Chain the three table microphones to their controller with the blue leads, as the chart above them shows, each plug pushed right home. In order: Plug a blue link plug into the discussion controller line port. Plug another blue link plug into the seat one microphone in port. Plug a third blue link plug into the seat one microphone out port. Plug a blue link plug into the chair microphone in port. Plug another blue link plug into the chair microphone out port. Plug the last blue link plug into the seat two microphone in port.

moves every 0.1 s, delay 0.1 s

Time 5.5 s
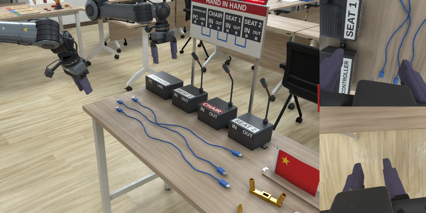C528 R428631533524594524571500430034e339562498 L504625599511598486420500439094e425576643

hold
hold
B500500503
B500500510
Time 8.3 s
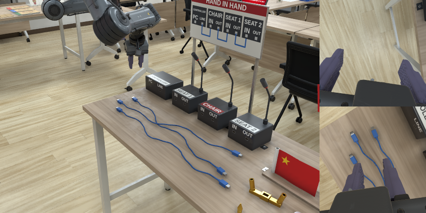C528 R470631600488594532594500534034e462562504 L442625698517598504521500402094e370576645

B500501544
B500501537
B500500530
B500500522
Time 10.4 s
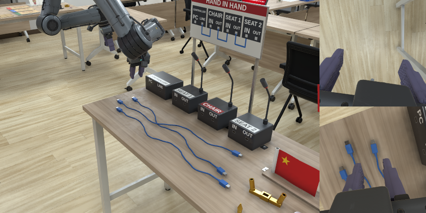C528 R469650612483594530587500549034e478579517 L425643704516598506537500407094e365593636

R500521500e500520500 L500521500e501520499
R501520500e500520500 L500520500e500520500
R500520500e500520500 L500520500e499520500
R499520500e500520500 L500520500e498520501
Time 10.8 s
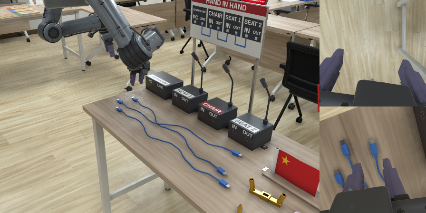C528 R469660612483594530587500549034e478591517 L425653704516598506537500407094e365604636

R500519500e500520500 L500519500e497520503
R501515500e501519500 L500515500e492520508
R500510500e502515500 L500510500e490515509
hold
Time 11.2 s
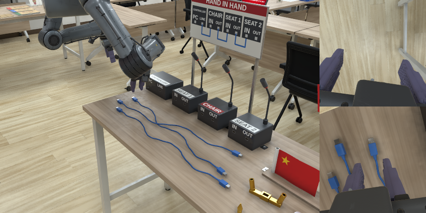C528 R469667612483594530587500549034e478599517 L425661704516598506537500407094e362613639

hold
hold
hold
hold
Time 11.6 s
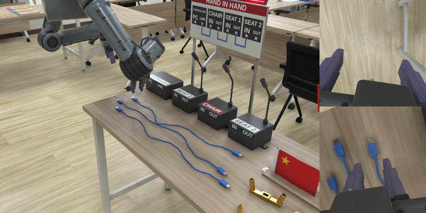C528 R469668612483594530587500549034e478599517 L425661704516598506537500407094e362613639

R498508504500499500500
R497517507
R495525511500498500500
R494530512500498500500
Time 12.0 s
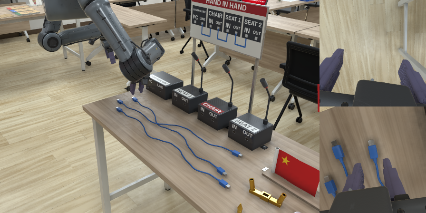C528 R468673614483594530586500550034e477601520 L425661704516598506537500407094e362613639

R495527510
R497518506
R499509502
hold
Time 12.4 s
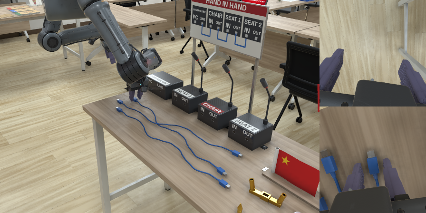C528 R466683618482594529586500552034e474604523 L425661704516598506537500407094e362613639

hold
R500500500500500500466
hold
hold
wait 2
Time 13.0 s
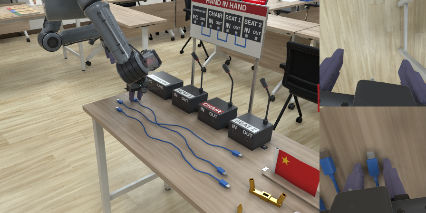C528 R466683618482594529586500552025e474604523 L425661704516598506537500407094e362613639

hold
hold
hold
R501498500500503500500
R502494501500508500500
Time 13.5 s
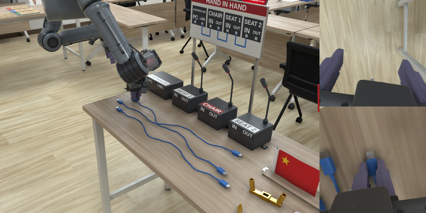C528 R466683618483594529586500551016e474604523 L425661704516598506537500407094e362613639

R502490501500514500500
R503488501500518500500
R504486501500521500500
R505486500500522500500
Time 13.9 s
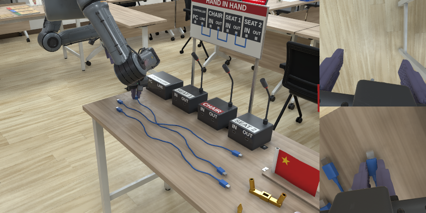C528 R467678618490594533595500530016e471605520 L425661704516598506537500407094e362613639

R507487500500522500500
R509489499500522500500
R511492499500522500500
R513496497500523500500
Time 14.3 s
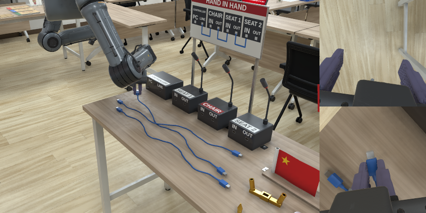C528 R471673618501594534600500497016e467606517 L425661704516598506537500407094e362613639

R514498497500523500500
R516500496499522500500
R517501498499522500500
R517502500500523499500
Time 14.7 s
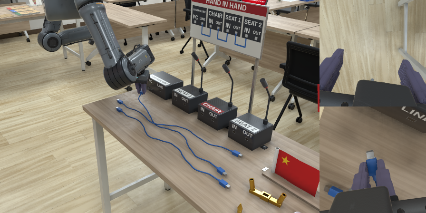C528 R477672617512594531593500463016e463607516 L425661704516598506537500407094e362613639

R515503502500523499500
R515502504500522500500
R514502506500520500500
R512502506500519500500
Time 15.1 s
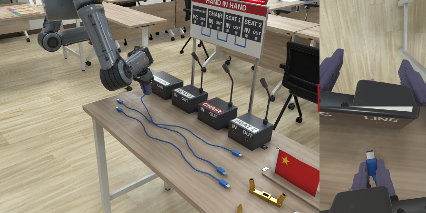C528 R484673618522594525575500434016e459610520 L425661704516598506537500407094e362613639

R509501504500514500500
R506501502500509499500
R503500501500505499500
hold
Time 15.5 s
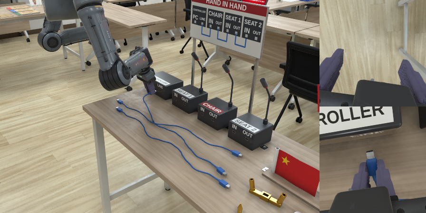C528 R488674620527594520561500421016e459611522 L425661704516598506537500407094e362613639

hold
hold
hold
hold
R506500505500499501500e502501506
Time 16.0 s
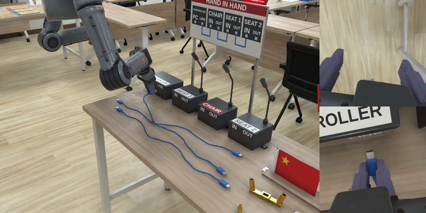C528 R488674620527594520561500421016e459611522 L425661704516598506537500407094e362613639

R511500508e503502511
R512500509e502503511
R510500508
R509500507
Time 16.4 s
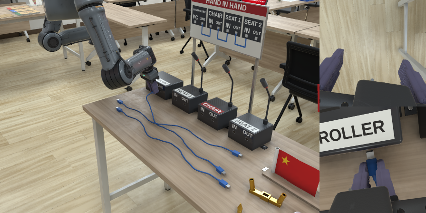C528 R492674623526594520561500421016e460612527 L425661704516598506537500407094e362613639

R509499507
R511499509
R511499509
R510500508502500499500
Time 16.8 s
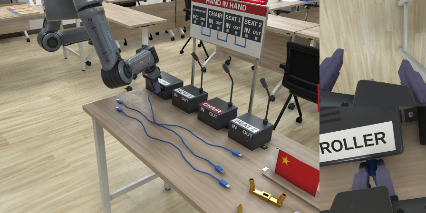C528 R495674625525595519561500421016e460613531 L425662703516598506537500407094e362613639

hold
R503500502
R499500499
R498500499
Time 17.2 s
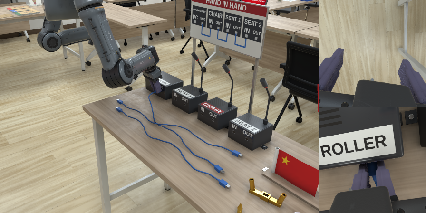C528 R495674625526595520561501421016e460612530 L425662704516598506537500407094e362613639

hold
hold
hold
R498499499500500500518
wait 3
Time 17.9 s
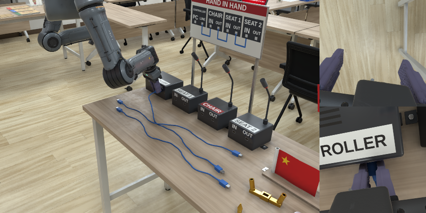C528 R495674625526594521561501421016e461612529 L425661704516598506537500407094e362613639

hold
hold
R500499500
R497492498500498500500
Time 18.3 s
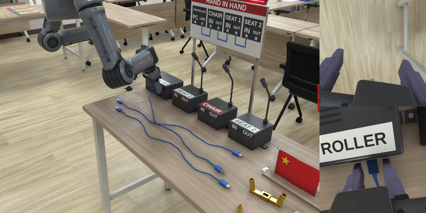C528 R494674625526594521561501421034e460612529 L425661704516598506537500407094e362613639

R492483496500496500500
R486476492500490500500
R481474490500485500500
R479484490499481500500
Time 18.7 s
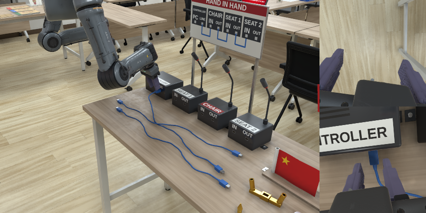C528 R491667623524594523567501426034e454614528 L425661704516598506537500407094e362613639

R479496492499478500500e491501495
R481502493500478500500
R482503493500478500500
R480503493500477500500
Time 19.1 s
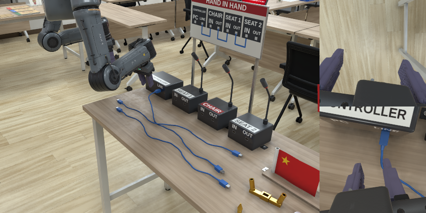C528 R481663618515594530589500454034e449614523 L425661704517598506537500407094e362613639

R479503494500477500500
R480504493500478500500
R480504492500478501500
R479503492500477501500
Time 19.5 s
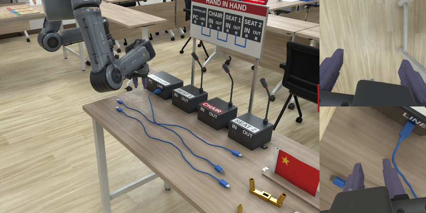C528 R472665615505594534599500487034e452612518 L425661704516598506537500407094e362613639

R479503493500477500500
R480503493500478500500e515493493
R481503492500478500500e526488491
R481502491500477500500e526487493
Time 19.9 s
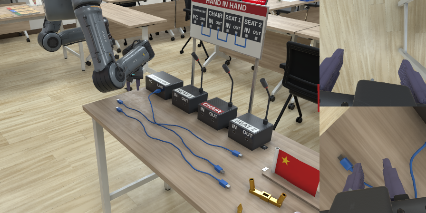C528 R463666612493594533598500521034e459608515 L425661704516598506537500407094e362613639

R480502492500478500500e523489496
R481503493500480501500e520491499
R484503493500482501500e518491500
R488502495500486500500e514492501
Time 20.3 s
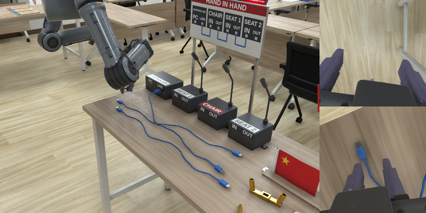C528 R455667608482594529586500551034e468604514 L425661704516598506537500407094e362613639

R492501496500490500500e510495501
Re506498500
hold
R500500500500500500500
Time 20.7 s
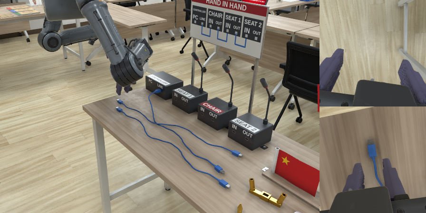C528 R452668607479594527579500561034e471602514 L425661704516598506537500407094e362613639

hold
R499501501
R498508503
R496516505
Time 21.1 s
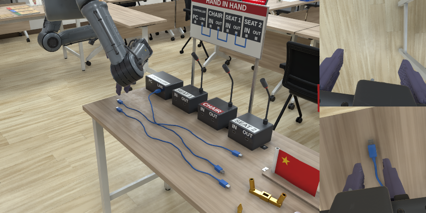C528 R451669607479594527579500561034e470603514 L425661704516598506537500407094e362613639

R494525507500501500500
R493530508
R494526508
R496518505
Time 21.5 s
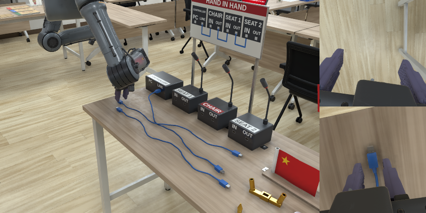C528 R449680611479594527579500561034e466606517 L425661704516598506537500407094e362613639

R498509502
R499503501
hold
R500500500500500500466
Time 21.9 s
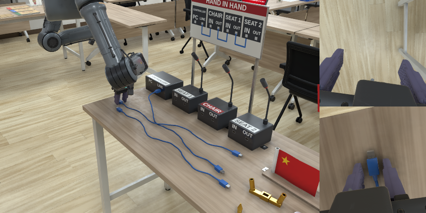C528 R448683611479594527579500561034e465607517 L425661704516598506537500407094e362613639

hold
hold
hold
hold
hold
